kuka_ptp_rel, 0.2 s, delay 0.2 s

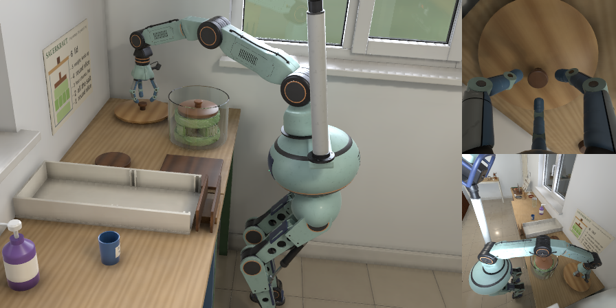R joints 24 56 47 4 69 -142, 603 -272 66, 0 0 -100, -46 89 0, 56, tips 0 -36 147, 31 18 147, -31 18 147. Torso joints 244. Base. Camera 80 1771 924, 6 -88 -47, -99 -10 5

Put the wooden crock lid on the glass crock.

PTP_REL {A1 -0.11, A2 1.09, A3 -0.10, A4 0.01, A5 -1.00, A6 0.04}
GRIP(56.3)
